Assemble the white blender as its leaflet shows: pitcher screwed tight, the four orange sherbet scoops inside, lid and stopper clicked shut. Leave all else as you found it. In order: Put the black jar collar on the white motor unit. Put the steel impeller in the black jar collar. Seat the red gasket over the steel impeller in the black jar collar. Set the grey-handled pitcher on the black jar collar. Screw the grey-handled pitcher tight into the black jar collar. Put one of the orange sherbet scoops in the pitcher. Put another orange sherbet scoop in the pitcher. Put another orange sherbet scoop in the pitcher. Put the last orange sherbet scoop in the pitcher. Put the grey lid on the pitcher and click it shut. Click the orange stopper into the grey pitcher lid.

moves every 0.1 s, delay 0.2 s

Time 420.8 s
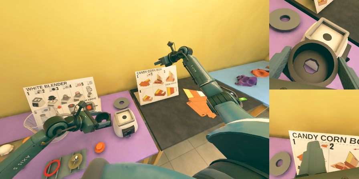C537 R539561413445554564576500565000e590566314 L462605328554559561575501434082e392592236 E480538

L524510508500495500500
L514511507
L506508504500499500500
hold
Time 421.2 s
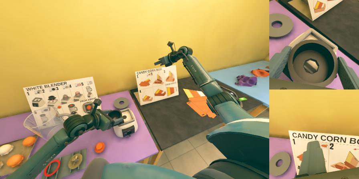C537 R539561413445554564576500565000e590566314 L475606331549558565580500440082e402598241 E480538

hold
hold
L506501508
L513503516
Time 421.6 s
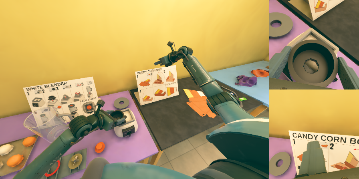C537 R539561413445554564576500565000e590566314 L476607331548558565580500440082e403599241 E480538

L519504524
L520506527
L515510519
L507514508
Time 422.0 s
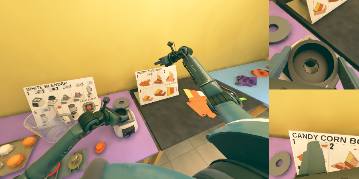C537 R539561413445554564576500565000e590566314 L483609340549559565580500440082e410599249 E480538

L501514501
L500512500
L499511500
L500510500
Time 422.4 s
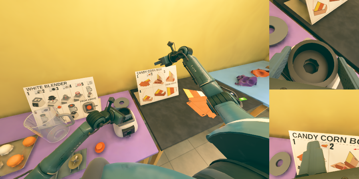C537 R539561413445554564576500565000e590566314 L485615343549558565580500440082e412600249 E480538

L500506500
L500502500
hold
hold
